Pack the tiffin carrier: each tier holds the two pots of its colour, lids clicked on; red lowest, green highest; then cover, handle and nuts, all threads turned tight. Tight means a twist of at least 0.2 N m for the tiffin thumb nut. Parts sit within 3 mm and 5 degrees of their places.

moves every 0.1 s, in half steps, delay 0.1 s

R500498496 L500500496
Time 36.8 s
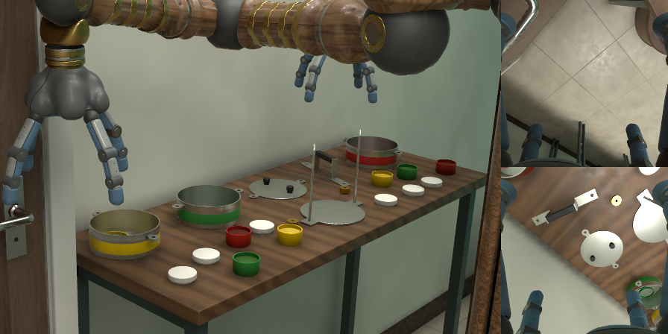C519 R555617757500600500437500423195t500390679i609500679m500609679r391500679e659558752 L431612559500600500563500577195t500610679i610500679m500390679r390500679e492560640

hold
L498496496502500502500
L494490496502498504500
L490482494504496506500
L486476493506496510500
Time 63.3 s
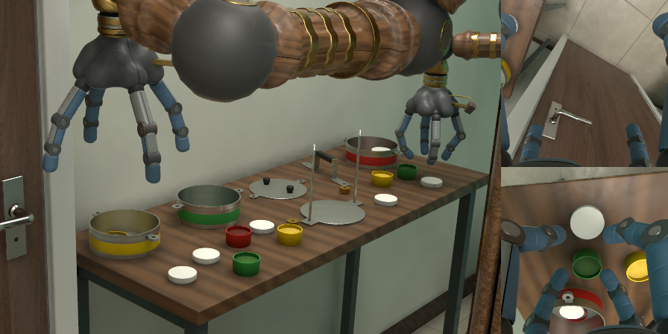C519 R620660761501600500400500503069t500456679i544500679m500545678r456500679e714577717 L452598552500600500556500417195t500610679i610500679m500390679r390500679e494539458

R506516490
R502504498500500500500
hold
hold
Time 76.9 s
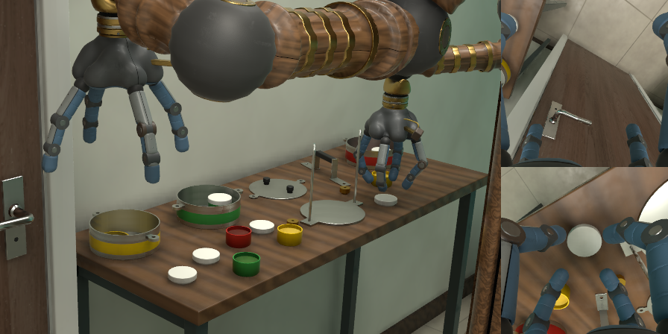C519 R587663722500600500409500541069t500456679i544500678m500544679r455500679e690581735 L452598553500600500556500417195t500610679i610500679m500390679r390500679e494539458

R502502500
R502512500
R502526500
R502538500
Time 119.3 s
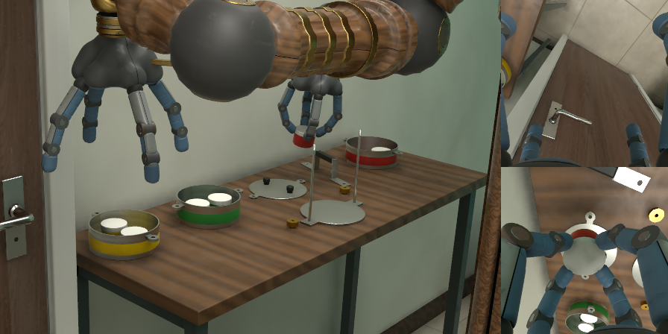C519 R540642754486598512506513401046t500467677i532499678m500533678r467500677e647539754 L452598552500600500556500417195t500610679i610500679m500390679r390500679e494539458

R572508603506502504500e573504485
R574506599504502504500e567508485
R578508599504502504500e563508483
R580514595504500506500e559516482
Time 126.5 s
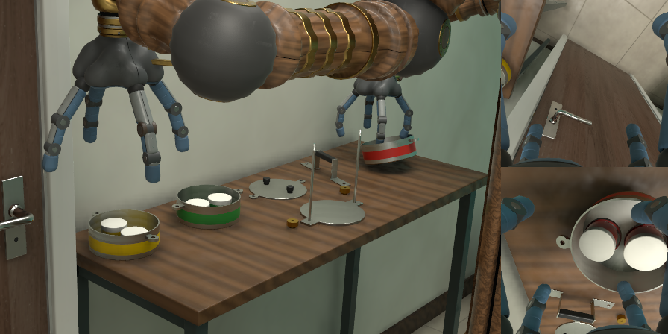C519 R589657803499600500505500400152t500411679i583502679m502583680r412500679e671548749 L452598553500600500556500417195t500610679i610500679m500390679r390500679e494540458

Ri533478490m477534490
Ri535477490m477535489
Ri536477489m477536489
Ri537477489m477537488
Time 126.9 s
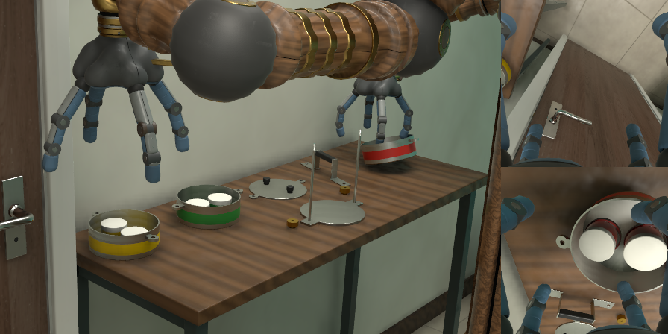C519 R589657803499600500505500400152t500411679i583502679m502583680r412500679e671548749 L452598553500600500556500417195t500610679i610500679m500390679r390500679e494540458

R502496498i538476488m476538487
R508502494i539476487m476540487
R512510488i540476487m476541486
R513514485i541476486m475542485e504500500
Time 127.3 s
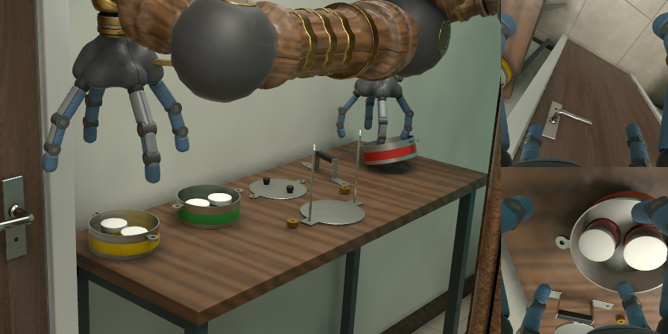C519 R590658803499600500505500400152t500411679i583502679m502582680r412500679e671548749 L452598553500600500556500417195t500610679i610500679m500390679r390500679e494540458

R512514488i542475486m475543485
R510512490i543475485m475544484
R510512490i544475484m475545483
R508510492i544475484m474546483
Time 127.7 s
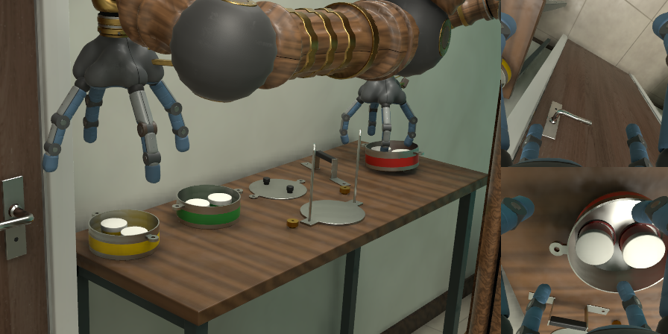C519 R593662800499600500505500400152t500411679i584502680m502583680r412500679e674549748 L452598553500600500556500417195t500610679i610500679m500390679r390500679e494540458

R506508494i545474483m474547482
R504502496i546474483m474548482
Ri547474482m474549481
Rt500503500i539476486m475541486
Rt500507500i508491498m491508498r506500500
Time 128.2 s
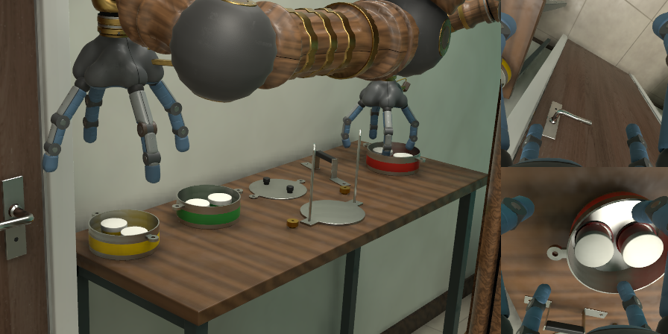C519 R593663800500600500505500400151t500412679i584502680m502583680r412500679e674550748 L452598553500600500556500417195t500610679i610500679m500390679r390500679e494540458

Rt500507500i500496499m496500499r511500500
Rt500505500i497498499m498498499
Ri496499500m499496500r505500500
Rt500502500i496500500r502500500
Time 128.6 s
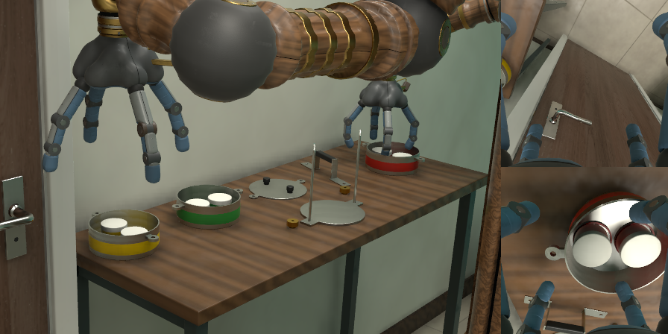C519 R593663800500600500505500400142t500419679i581500679m500581679r421500679e674550748 L452598553500600500556500417195t500610679i610500679m500390679r390500679e494540458

Rt500502500
Rt500503500r501500500
Ri495500500m500495500r506500500
Rt500509500i485500499m500485499r515500499
Rt500501500i497500500m500498500r503500500
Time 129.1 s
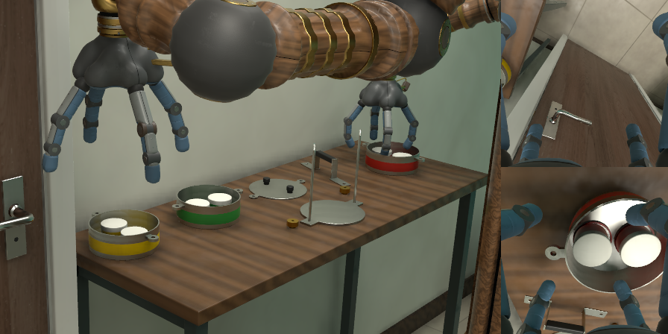C519 R593663800500600500505500400134t500422679i576500679m500575679r425500679e674550748 L452598553500600500556500417195t500610679i610500679m500390679r390500679e494540458

Ri504500500m500505500r495500500
hold
Rm500505500
hold
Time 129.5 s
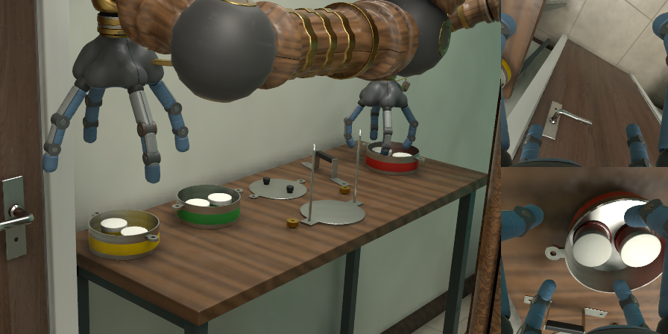C519 R593663800500600500505500400134t500423679i576500679m500577679r424500679e674550748 L452598553500600500556500417195t500610679i610500679m500390679r390500679e494540458

Ri501500500
R502492498
R502480498i501500500
R504470496t500494500i507500500m500506500r494500500
R508464492t500488500i512500500m500512500r488500500
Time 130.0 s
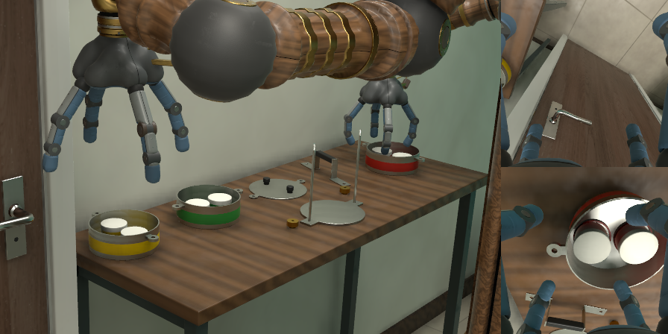C519 R593661800500600500505500400135t500423679i577500679m500577679r423500679e674549748 L452598553500600500556500417195t500610679i610500679m500390679r390500679e494540458

R521468479t500490500e522474491
R537478467e533472485
R539492466
R529504473
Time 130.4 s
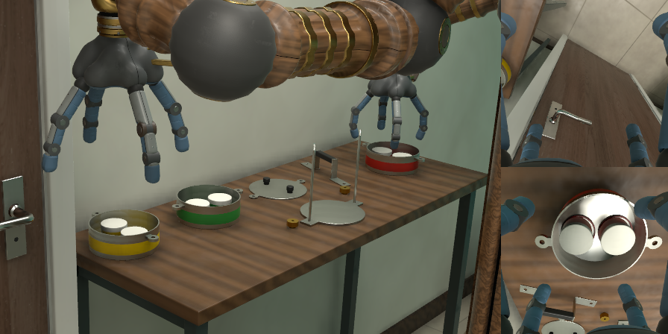C519 R600655794500600500505500400157t500412679i588500679m500589679r412500679e682543744 L452598553500600500556500417195t500610679i610500679m500390679r390500679e494540458

R516504487
R506506494
hold
hold
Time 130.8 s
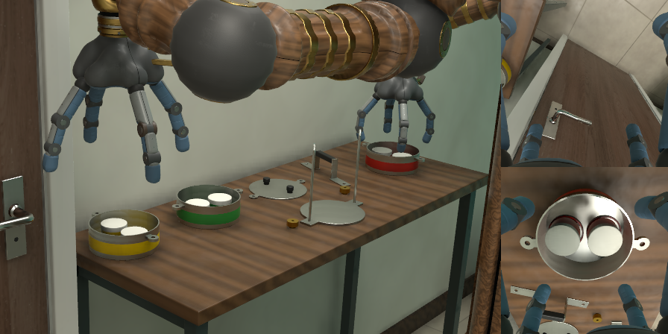C519 R602656792500600500505500400157t500412679i588500679m500589679r411500679e684543744 L452598553500600500556500417195t500610679i610500679m500390679r390500679e494540458

hold
hold
hold
hold
R504498500
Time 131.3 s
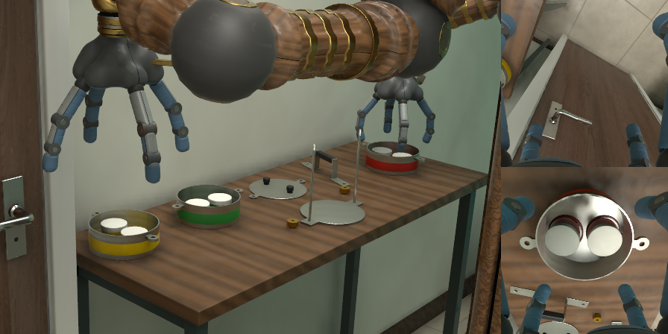C519 R602656792500600500505500400157t500412679i588500679m500589679r411500679e684543744 L452598553500600500556500417195t500610679i610500679m500390679r390500679e494540458

hold
hold
R500500498
R500512498
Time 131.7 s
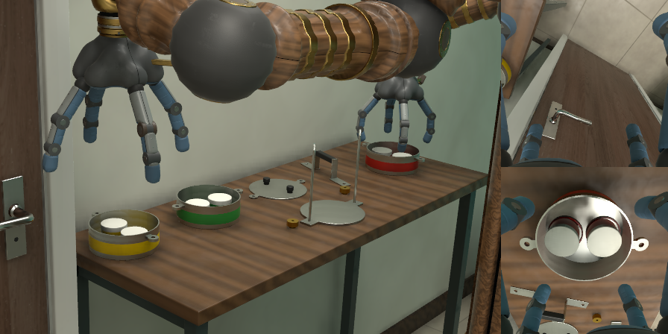C519 R602656792500600500505500400157t500412679i588500679m500589679r411500679e684544743 L452598553500600500556500417195t500610679i610500679m500390679r390500679e494540458

R502528500
R502540500
R502542498t500504500i497500500m500498500r503500500e488524506
R502534498t500510500i491500500m500492500r508500500
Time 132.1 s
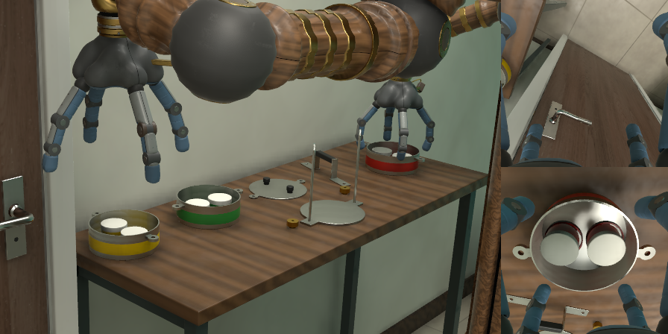C519 R602663792500600499505499400157t500412679i588500679m500589679r411500679e684548744 L452598553500600500556500417195t500610679i610500679m500390679r390500679e494540458

R502522498t500512500i488500500m500489500r512500500
R500510498i488500500m500489500r512500500
Rt500505500i489500500m500489500r501500500
Rt500498500r509500500
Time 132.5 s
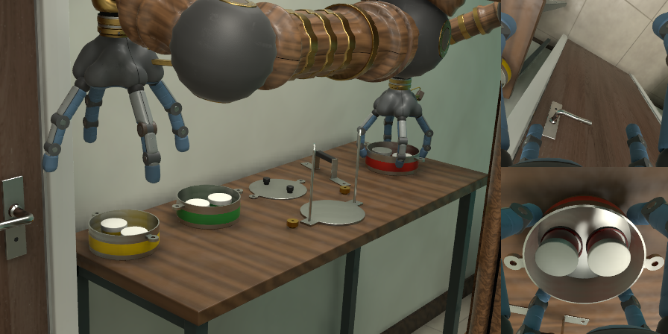C519 R602668792500600499505500400139t500422679i578500679m500580679r420500679e683551744 L452598553500600500556500417195t500610679i610500679m500390679r390500679e494540458

Rt500514500i470500497m500470497r531500497
Rt500530496i451500489m500451490r552500489
Rt500536494i445501485m500446486r557501486
R500496498
R500480498
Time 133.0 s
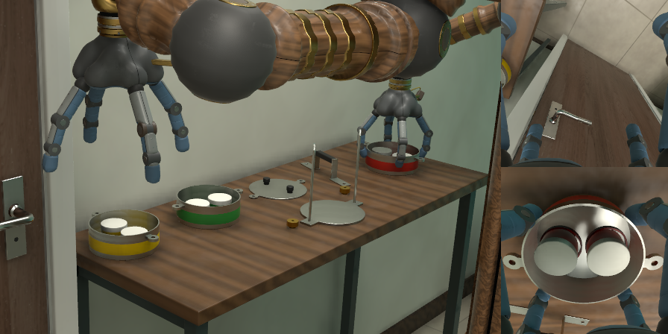C519 R602668792500600500505500400135t500422679i576499679m500577679r421499679e683551744 L452598553500600500556500417195t500610679i610500679m500390679r390500679e494540458

R500458498500502500500
R498426492500508500500e504456498
R493400480500516498500e504436496
R483386465500530500500e506426492
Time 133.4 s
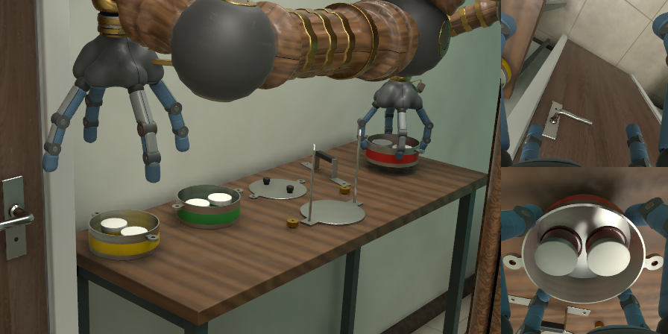C519 R602659792500600500502500400135t500423679i576499679m500577679r421499679e684545744 L452598553500600500556500417195t500610679i610500679m500390679r390500679e494539458

R474386447500542500500e502426490
R465392431500548500500e496426490
R457406418498552500500e488432492
R450420408498558500500e482438495
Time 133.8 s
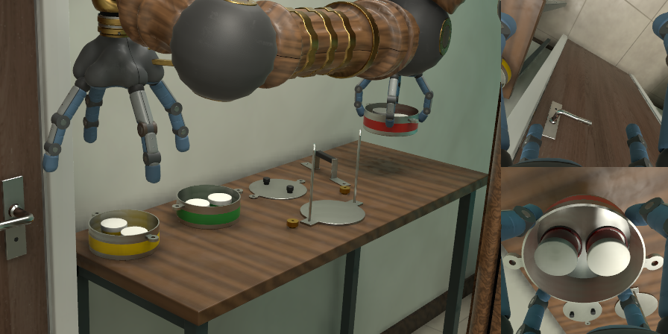C519 R595633779500600501468501405135t500423679i576499679m500577679r421499679e685524740 L452598553500600500556500417195t500610679i610500679m500390679r390500679e494539458

R448432400498560500500e474442497
R446442394498560500500e466444499
R444450390498560500500e456446502
R442460388498560502500e448452504
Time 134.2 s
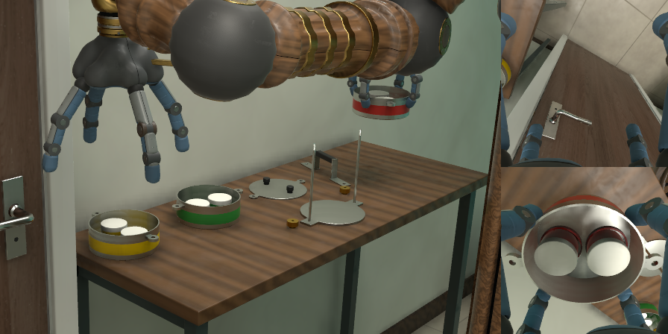C519 R583619757501600501429501430135t500423679i576499679m500577679r421499679e678511739 L452598553500600500556500417195t500610679i610500679m500390679r390500679e494539458

R439468386498558502500e438454506
R439476384498556500500m499446486r556499486e428460511
R439480384498552500500
R439488384496546502500e429528533
